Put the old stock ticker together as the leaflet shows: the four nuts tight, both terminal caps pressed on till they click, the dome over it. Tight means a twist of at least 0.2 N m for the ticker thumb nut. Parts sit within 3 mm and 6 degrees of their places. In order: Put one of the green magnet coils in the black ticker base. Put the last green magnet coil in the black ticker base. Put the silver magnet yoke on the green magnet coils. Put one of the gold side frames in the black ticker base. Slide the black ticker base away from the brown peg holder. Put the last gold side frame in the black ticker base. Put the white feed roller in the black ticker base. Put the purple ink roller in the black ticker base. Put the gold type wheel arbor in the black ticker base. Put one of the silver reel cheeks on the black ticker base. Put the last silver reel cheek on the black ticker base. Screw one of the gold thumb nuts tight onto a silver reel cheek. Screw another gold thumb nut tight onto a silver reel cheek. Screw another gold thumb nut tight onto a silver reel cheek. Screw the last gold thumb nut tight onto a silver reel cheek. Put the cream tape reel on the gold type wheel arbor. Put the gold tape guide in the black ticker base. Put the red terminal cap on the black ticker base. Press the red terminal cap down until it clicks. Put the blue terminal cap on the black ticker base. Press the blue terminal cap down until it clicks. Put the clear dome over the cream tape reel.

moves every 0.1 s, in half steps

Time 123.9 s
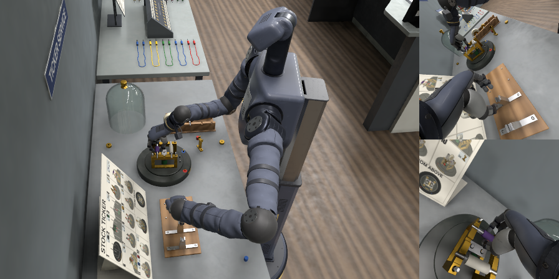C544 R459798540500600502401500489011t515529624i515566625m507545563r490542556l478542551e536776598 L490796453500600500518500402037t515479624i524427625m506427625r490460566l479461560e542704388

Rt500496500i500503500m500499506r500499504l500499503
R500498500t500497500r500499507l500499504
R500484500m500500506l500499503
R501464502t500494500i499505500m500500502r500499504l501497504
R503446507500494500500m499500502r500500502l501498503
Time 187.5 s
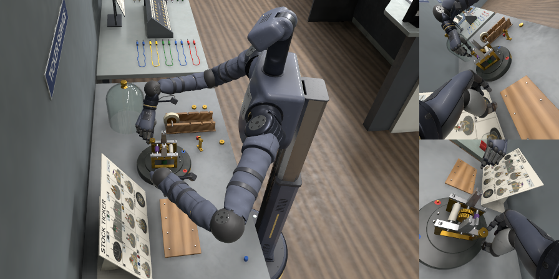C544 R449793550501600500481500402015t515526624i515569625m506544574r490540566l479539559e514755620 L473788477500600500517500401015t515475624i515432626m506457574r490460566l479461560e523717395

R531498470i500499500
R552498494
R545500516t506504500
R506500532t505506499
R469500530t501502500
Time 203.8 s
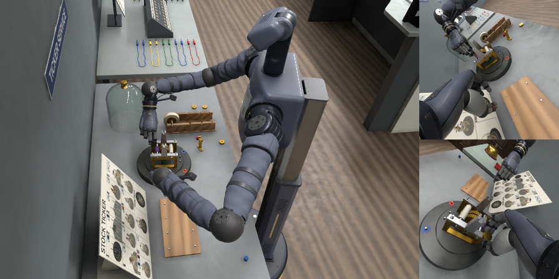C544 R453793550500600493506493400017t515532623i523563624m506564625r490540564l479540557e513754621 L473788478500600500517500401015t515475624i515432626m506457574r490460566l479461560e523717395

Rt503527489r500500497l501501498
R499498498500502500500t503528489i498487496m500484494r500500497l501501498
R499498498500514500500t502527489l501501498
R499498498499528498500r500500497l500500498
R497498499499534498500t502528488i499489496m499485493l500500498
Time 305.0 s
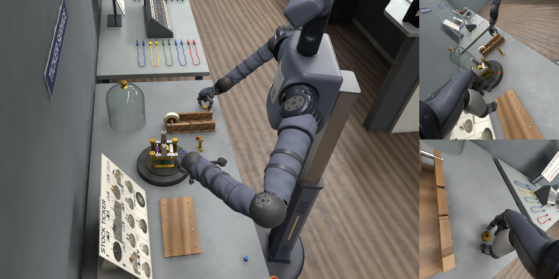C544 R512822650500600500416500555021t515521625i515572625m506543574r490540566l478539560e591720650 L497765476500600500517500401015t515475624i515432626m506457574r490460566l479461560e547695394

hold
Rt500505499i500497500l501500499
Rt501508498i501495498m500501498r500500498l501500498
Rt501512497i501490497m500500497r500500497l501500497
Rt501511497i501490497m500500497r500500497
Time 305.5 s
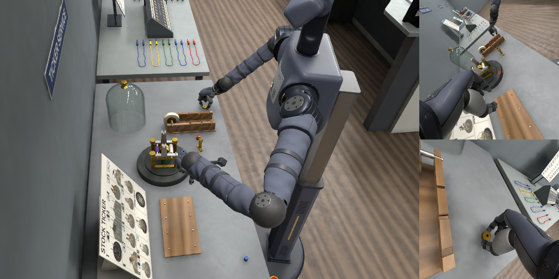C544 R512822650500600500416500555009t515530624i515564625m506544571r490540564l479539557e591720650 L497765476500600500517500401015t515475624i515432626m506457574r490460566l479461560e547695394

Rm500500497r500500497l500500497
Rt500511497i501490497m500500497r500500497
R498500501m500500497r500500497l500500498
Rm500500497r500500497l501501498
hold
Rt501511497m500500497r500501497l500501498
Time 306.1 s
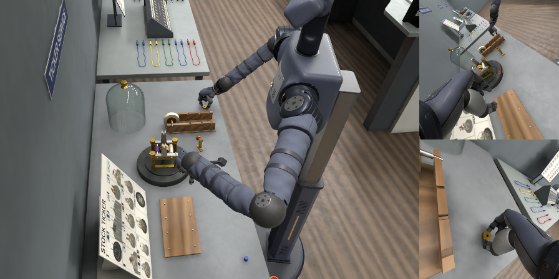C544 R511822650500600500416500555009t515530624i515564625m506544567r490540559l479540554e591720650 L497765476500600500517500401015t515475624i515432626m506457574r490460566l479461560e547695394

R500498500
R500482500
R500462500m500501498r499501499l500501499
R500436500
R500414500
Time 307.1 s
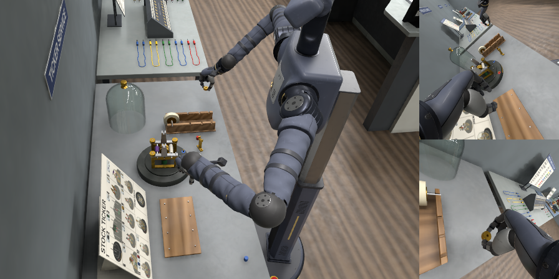C544 R511786647500600500417500556009t515530624i515564625m506545563r490543556l478542551e588688662 L497765476500600500517500401015t515475624i515432626m506457574r490460566l479461560e547695394

R481426430500510500500
R477448415500512500500
R474468403500512500500
R472478399500514500500
R472482399499514498500e458630444
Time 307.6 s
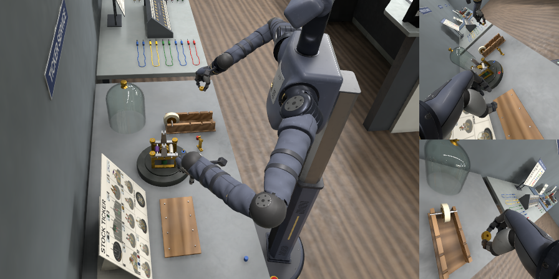C544 R504773624499600500424499565009t515530624i515564625m506545563r490543556l478542551e586708657 L497765476499600500517500401015t515475624i515432626m506457574r490460566l479461560e547695394

R472484397499514498500e441616433
R471484395500514500500e430606422
R473484395500514500500e425594414
R474484403500512500500e425574414
R481488432500508500500e445544438
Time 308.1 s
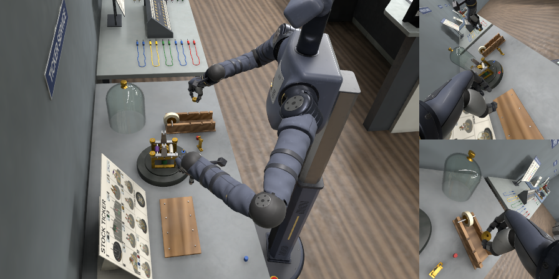C544 R496768596500600500433500574009t515530624i515564625m506545563r490543556l478542551e567735636 L496765476500600500517500401015t515475624i515432626m506457574r490460566l479461560e547695394

R492494464500506500500
R496496480
R494496481500502500500
R494496481500502500500
R494496479500504500500
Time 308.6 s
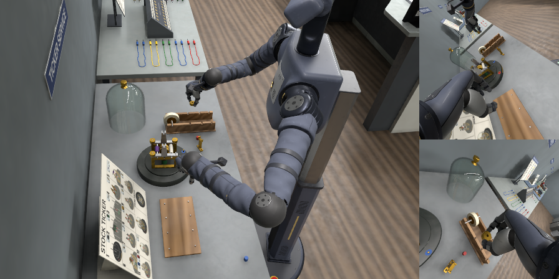C544 R494767588500600500436500577009t515530624i515564625m506545563r490543556l478542551e561739628 L497765476499600500517500401015t515475624i515432626m506457574r490460566l479461560e547695394

R492496475e476502484
R487492458497498503500e437458515
R491494467496498501500e402402550
R497498482501508497500e399396538
R492496464500512496500e395410495
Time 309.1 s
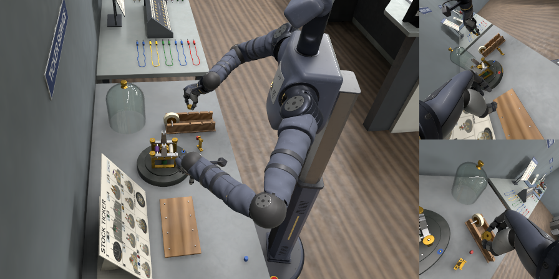C544 R492766580499600500438499579009t515530624i515564625m506545563r490543556l478542551e542725633 L497765476500600500517500401015t515475624i515432626m506457574r490460566l479461560e547695394

R484490438499512498500e387416461
R478484418499512498500e390422434
R475482405499514498500e398430412
R474482396500514500500e413446397
R474484396500514500500e434462389
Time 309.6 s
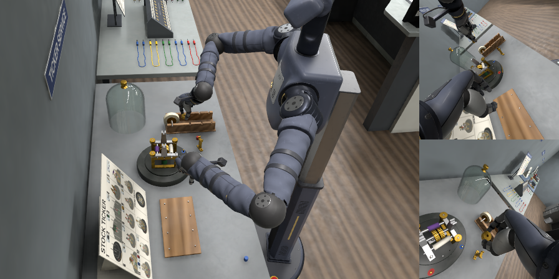C544 R486762557499600500448499586009t515530624i515564625m506545563r490543556l478542551e514705613 L496765476500600500517500401015t515475624i515432626m506457574r490460566l479461560e547695394

R475500400499512498500e449466389
R475520405499512498500e464476389
R480550422500510500500t500510497e485506403
R486576443498508501500e503532428
R492590469e514546454
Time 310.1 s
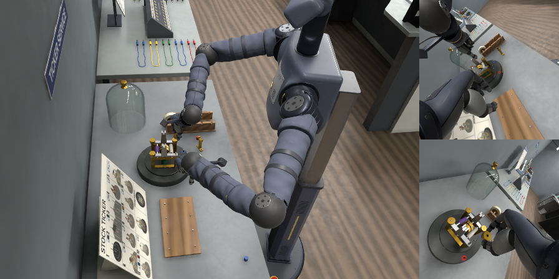C544 R480772534500600501458499591009t515530624i515564625m506545563r490543556l478542551e507704586 L496765476500600500517500401015t515475624i515432626m506457574r490460566l479461560e547694394

R496590491e517544472
R501572502
R501546502
R501522502
R503508501
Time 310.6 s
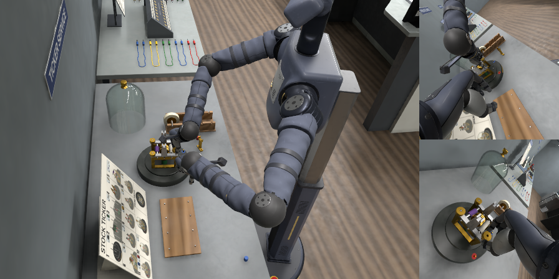C544 R479788533500600500458500591009t515530624i515564625m506545563r490543556l478542551e510712581 L496765476500600500517500401015t515475624i515432626m506457574r490460566l479461560e547694394

hold
hold
hold
R500502500503502501500
R501504497506502500500
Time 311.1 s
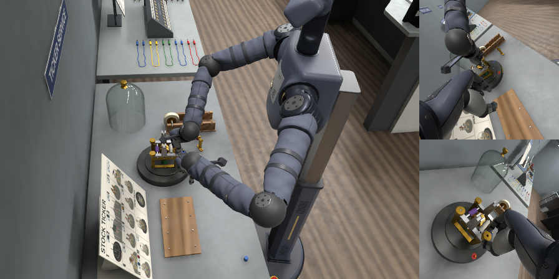C544 R479788533500600501459499591009t515530624i515564625m506545563r490543556l478542551e510712581 L496765476500600500517500401015t515475624i515432626m506457574r490460566l479461560e547694394

R501508497506500500500
R501510497
R500510500
R501510502
R501510502
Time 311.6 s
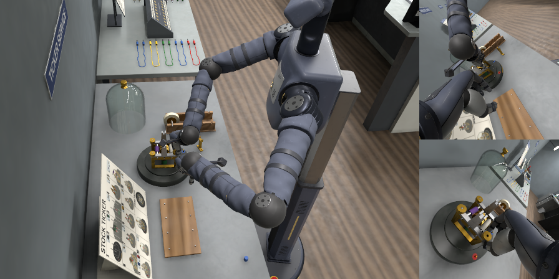C544 R480791532500600503459497591009t515530624i515564625m506545563r490543556l478542551e511714579 L497765476500600500517500401015t515475624i515432626m506457574r490460566l479461560e547694394

hold
hold
R499502503497500499500t500507499i501493499
R500500500493500499500t500501500i500498500
R506498489t500499500i500501500
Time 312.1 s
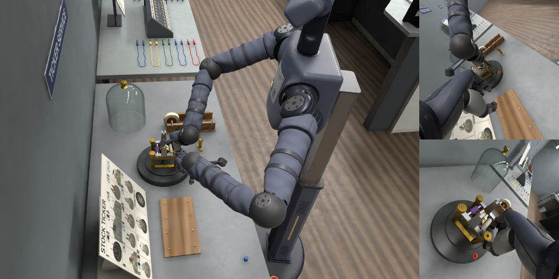C544 R480791532500600501459499591010t514529624i515565625m506545563r490543556l478542551e511714580 L497765476500600500517500401015t515475624i515432626m506457574r490460566l479461560e547694394

R514500481t500498500i500501500
R522502500e509516512
R524502527t500499500e509518539
R497500529i501494499
R462498517t500499500i500498499m500500502r500498502l500499502
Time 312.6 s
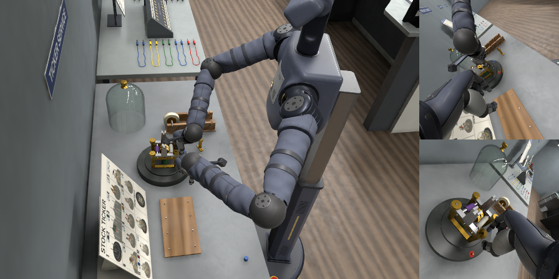C544 R482791535500600500459500591012t514528624i515566625m506545563r490543556l478542551e512716584 L497765476500600500517500401015t515475624i515432626m506457574r490460566l479461560e547695394

R454500488t500498500i500501500m500500504r500497504l500499503
R466500464t505502500m500500504
R499500466t508506500m500501503r500500502
R538502483m500500502r500500502l501500502
R547500516t501501500m500500502
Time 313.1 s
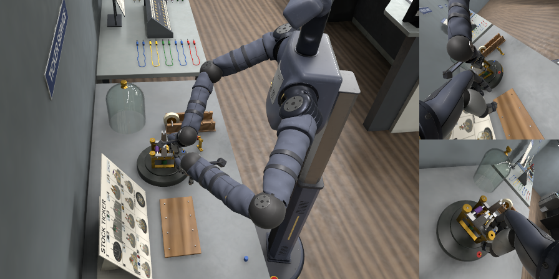C544 R479791529500600501459499591016t516526624i516571626m506545567r490541560l478540554e512717578 L496765476500600500517500401015t515475624i515432626m506457574r490460566l479461560e547695394

R537500539t499500500m500499505r500500502
R501500534i500493499m500500502r500500502l500500502
R461500516i500498500m500500502r500500503
R453500484m500500502
R464500463i500501500m500500502r500500502l500500502
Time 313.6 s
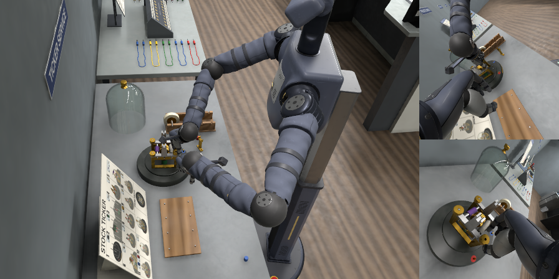C544 R479792535501600500458500591019t509521625i515567625m506544571r490541563l478540557e512717582 L497765476499600500517500401015t515475624i515432626m506457574r490460566l479461560e547694394

R499500466t507506500m500500502r500500502e508512471
R539500484m500500502
R548500517t501500500l501499501
R537500539
R498500533t499499500i499494499
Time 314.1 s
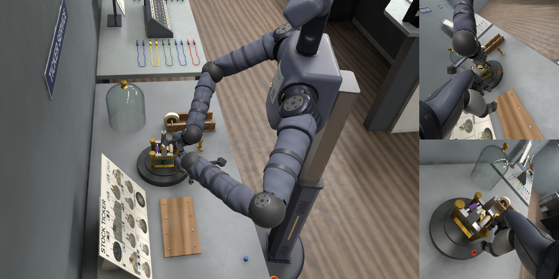C544 R482792532500600500458500591016t516526625i515571626m506544574r490540566l478540559e514720584 L496765476500600500517500401015t515475624i515432626m506457574r490460566l479461560e547695394

R461500516i499498500
R453500484i500499500
R465500462t504504500
R502500467t506507499e500498468
R539500484t502503500e503504497
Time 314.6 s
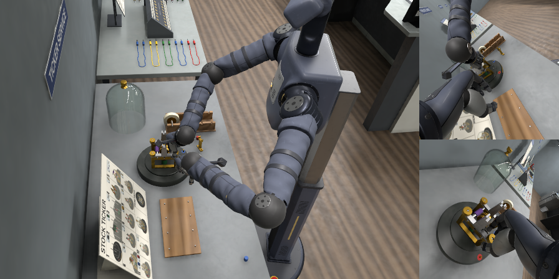C544 R477792530501600500459500591015t515526625i515568625m506544574r490540566l479539559e514719578 L496765476500600500517500401015t515475624i515432626m506457574r490460566l479461560e547694394

R545500516e504508526
R537502539t499499500e503506544
R501500534t500499500
R461498516
R453500484
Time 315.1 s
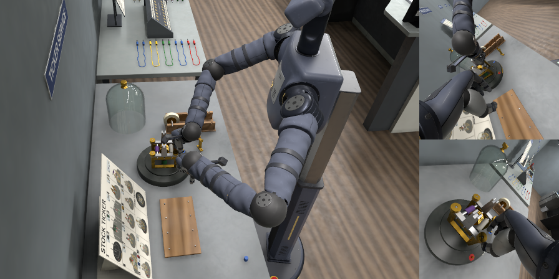C544 R480792536500600500458500591018t511523625i515568625m506544574r490540566l479539559e514719584 L497765476499600500517500401015t515475624i515432626m506457574r490460566l479461560e547695394

R465500462
R501502465t506507499
R539502484t502503499
R546500518t500501500
R537500539e501500545
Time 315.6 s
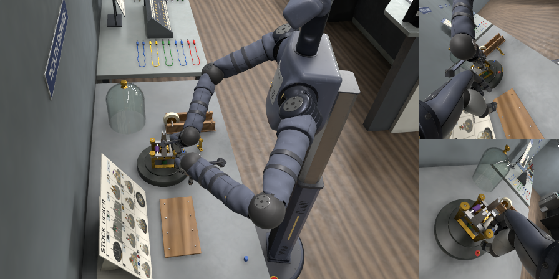C544 R481792531500600500459500591016t516526624i515572626m506544574r490540566l479539559e514720581 L496765476500600500517500401015t515475624i515432626m506457574r490460566l479461560e547695394

R500498532i499494499
R461498516i500498500
R453500484i499500500
R464500463i500501500
R500502468t507506499e497496467
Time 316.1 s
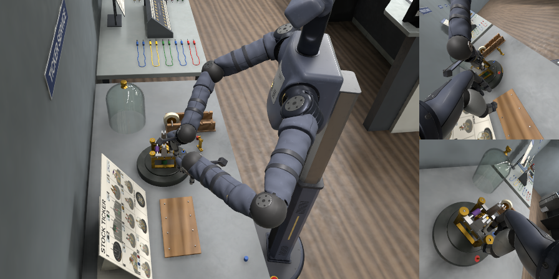C544 R476792532500600500459500591017t514524625i515568625m506544574r490540566l479539559e513718579 L497765476499600500517500401015t515475624i515432626m506457574r490460566l479461560e547695394

R539502484t502502500e500498494
R547498516e502502525
R537500539e503502544
R499500535t499500500i500494499
R463500519
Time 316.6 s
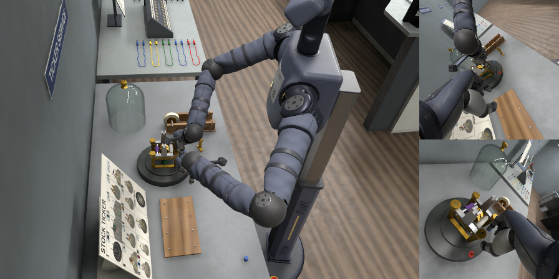C544 R482792535500600500459500591015t516526625i515569625m506544574r490540566l479539559e513718584 L497765476499600500517500401015t515475624i515432626m506457574r490460566l479461560e547694394

R465500505i500499500
hold
R491500504t508507499
Rt509509499
Rt509510499
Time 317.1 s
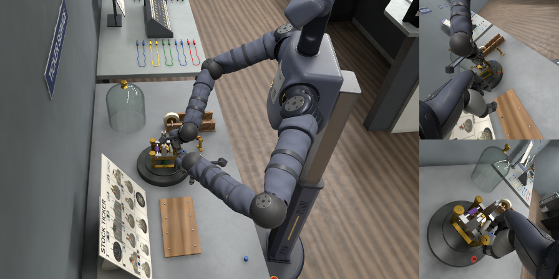C544 R479792535501600500458500591022t511519625i515568625m506544574r490540566l479539559e513717584 L497765476499600500517500401015t515475624i515432626m506457574r490460566l479461560e547694394

Rt509512499
R485500489t509513498
R472500468t508515498
R491502467t507514497
R530502477t500504499
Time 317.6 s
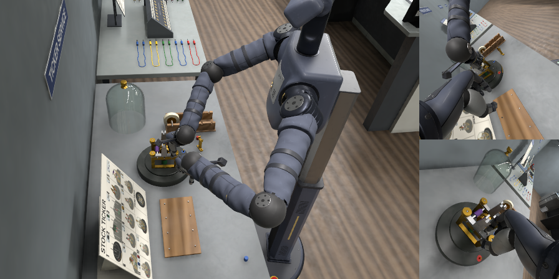C544 R476792530501600500459500591009t520532623i515568625m506544574r490540566l479539559e513718578 L496765476500600500517500401015t515475624i515432626m506457574r490460566l479461560e547694394

R547500505t496495501
R542498535t495493502
R513500538i499494499
R468500523
R452500493t499499500i500499500
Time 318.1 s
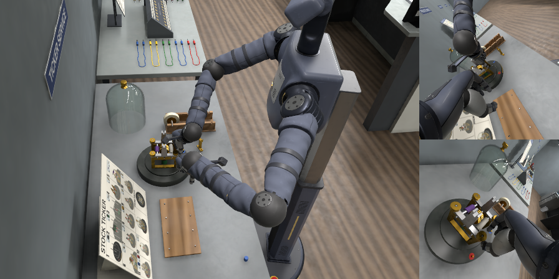C544 R481792536500600500458500591016t513524625i515567625m506544574r490540566l479539559e514719584 L497765476499600500517500401015t515475624i515432626m506457574r490460566l479461560e547694394

R458500465
R488500464t507506499
R530500477
R548500507t501501500
R543500537t499499500
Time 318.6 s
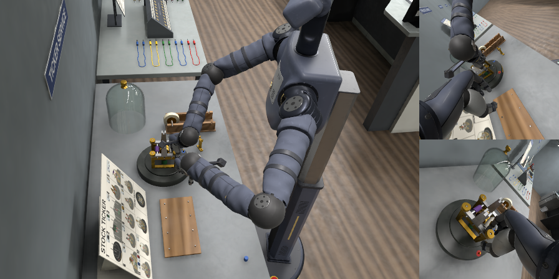C544 R480792530500600501459499591016t516527624i516573626m506544574r490540566l479539559e514720580 L496765476500600500517500401015t515475624i515432626m506457574r490460566l479461560e547694394

R513502538
R470500523e492486512
R454500493
R458500465
R488500464t507506500
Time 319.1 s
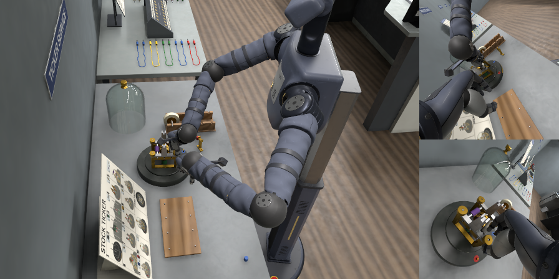C544 R476792532500600500458500591018t513523624i515568626m506544574r490540566l479539559e513718580 L497765476499600500517500401015t515475624i515432626m506457574r490460566l479461560e547694394

R530500477
R548500507t501501500
R542500535
R513500538e498496538
R470498523t499500500e490486513
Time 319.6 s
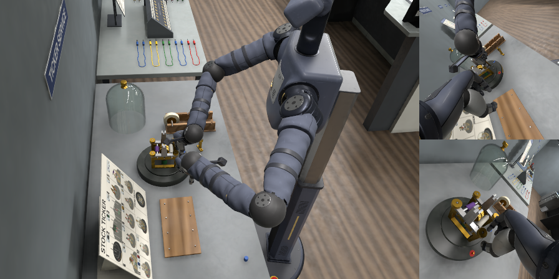C544 R483792535500600500458500591015t516526624i515568626m506544574r490540566l479539559e514720584 L497765476499600500517500401015t515475624i515432626m506457574r490460566l479461560e547695394

R452500493e492488480
R458500465t502502500e497494454
R488500464t507505500e500500461
R530502479t504504500e504508488
R546500507t501501500
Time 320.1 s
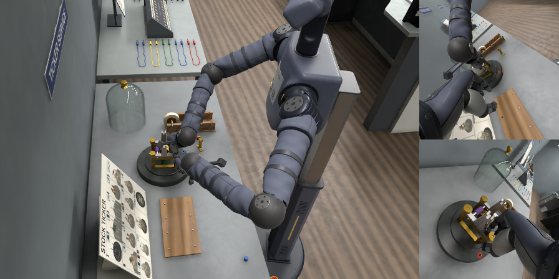C544 R478792529500600501459500591016t516526624i515569626m506544574r490540566l479539559e513719578 L496765476500600500517500401015t515475624i515432626m506457574r490460566l479461560e547695394

R542500535
R514500535
R470498523
R452500493t499500500
R458500465
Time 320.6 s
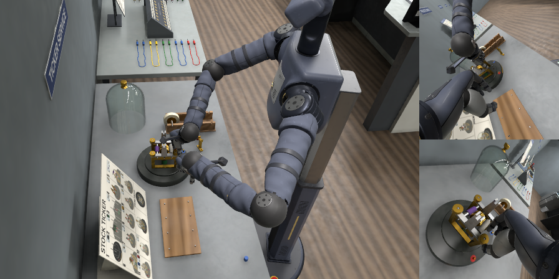C544 R479792535501600500458500591020t510521625i515568626m506544574r490540566l479539559e514719583 L497765476499600500517500401015t515475624i515432626m506457574r490460566l479461560e547695394

R488500464t506506500
R530502479
R546500507t501501500e504506520
R542500535e502502542
R513500538e500498537
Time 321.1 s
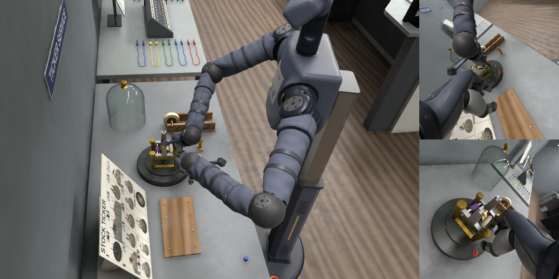C544 R483792533500600500458500591015t516526625i515569626m506544574r490540566l479539559e514720583 L496765476500600500517500401015t515475624i515432626m506457574r490460566l479461560e547695394

R470500523e494490513
R452500493
R458500465
R488500464
R530500477t503504499
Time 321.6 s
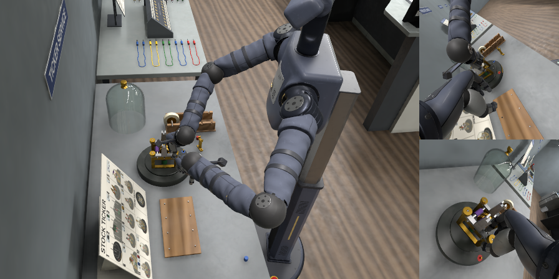C544 R476793530501600500459500591015t515525625i515568626m506544574r490540566l479539559e513719578 L496765476500600500517500401015t515475624i515432626m506457574r490460566l479461560e547695394

R548500507t501501500
R543500537
R531500535t499499500
hold
hold
